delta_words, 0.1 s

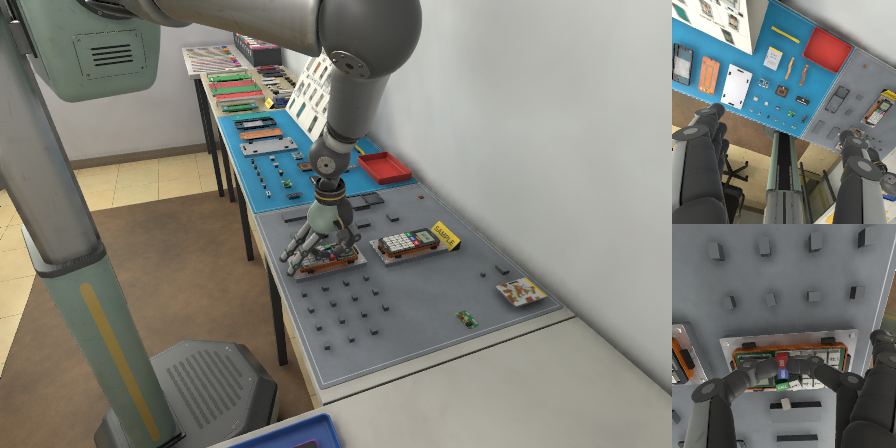R -9 529 658, 1 100 1, -93 1 -36, 6, tips 0 -15 129, 23 95 135, 0 9 130, -23 98 133. L -59 127 1158, 0 100 0, 65 0 -76, 126, tips 0 76 145, 23 -74 147, 0 -74 147, -23 -74 147. Base. Camera 557, 0 56 83, 100 0 0

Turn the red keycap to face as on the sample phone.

R down 1 tipaway 0 open 1t500499500i500500500m500501500r500500500 L right 0 tipaway 0 B500500500
